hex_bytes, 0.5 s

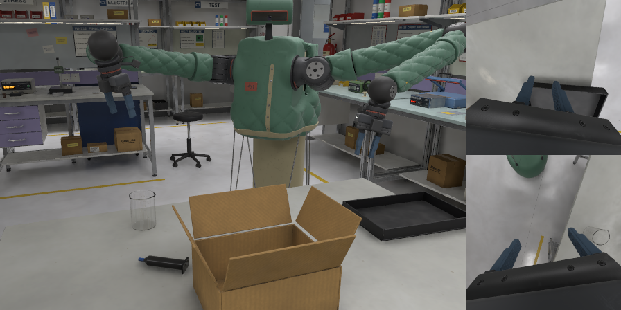R -351 229 1274, 15 97 17, 74 0 -67, 95. L 430 367 1274, -23 97 -12, 97 22 -3, 36. Camera 1379, 0 28 96, 100 0 0

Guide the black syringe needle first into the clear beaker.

6B28C291378693B9BA22E64F5D38C284671E533ABA
